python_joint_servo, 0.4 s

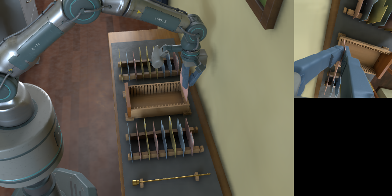R joints 5 44 73 -3 63 -86, 692 -70 163, -1 -5 -100, -99 12 0, 1. Torso joints 221. Base. Camera 305 -898 1041, 18 66 -73, 97 -26 1
arm.servo_j([0.087, 0.773, 1.274, -0.057, 1.098, -1.509])
arm.gripper.move(0.001)
torso.move(0.221)
base.move(0.000, 0.000, 0.000)

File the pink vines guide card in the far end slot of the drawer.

arm.servo_j([0.075, 0.780, 1.289, -0.053, 1.077, -1.497])
arm.gripper.move(0.000)
